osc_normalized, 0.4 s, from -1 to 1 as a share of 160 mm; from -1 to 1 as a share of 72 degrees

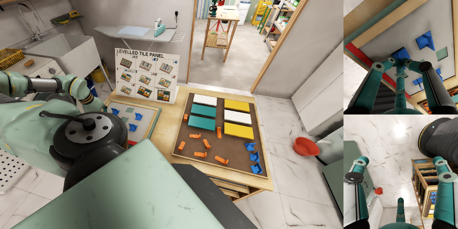R 344 -476 267, 0 0 -100, 0 100 0, 142, tips 0 -82 147, 71 41 147, -71 41 147. L 90 647 69, 14 0 -99, 81 58 12, 0, tips 0 10 147, 6 -4 146, -5 -4 146. Base. Head 50 50. Camera 72 59 643, 42 49 -76, 76 -65 0

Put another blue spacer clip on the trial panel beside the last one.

[0.000, 0.000, 0.000, 0.000, 0.000, 0.000, -1.00, 0.000, 0.000, 0.000, 0.000, 0.000, 0.000, 0.000, 0.000, 0.000, 0.003, -0.014, -0.006, 0.000, 0.000, 0.000, 1.00, 0.000, 0.000, 0.000, 0.000, 0.000, 0.000, 0.000, 0.000, 0.000, 0.000, 0.000, 0.000, 0.000, 0.000]
